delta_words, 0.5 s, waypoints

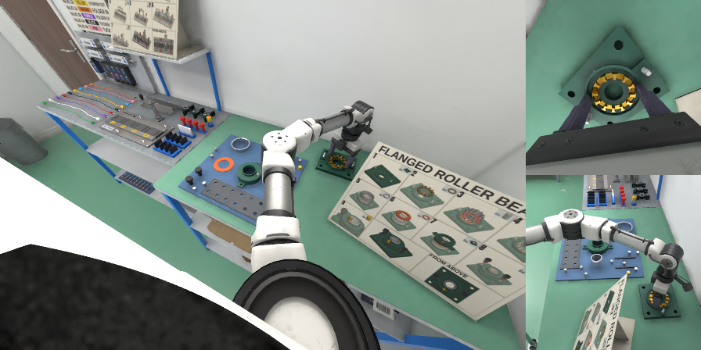R 337 549 556, 0 100 0, 54 0 -84, 82. Base. Head 26 50. Camera 1436, 0 77 64, 100 0 0

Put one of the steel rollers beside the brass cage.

R left 40 up 40 away 5 tipaway 0 B500500500 E499500
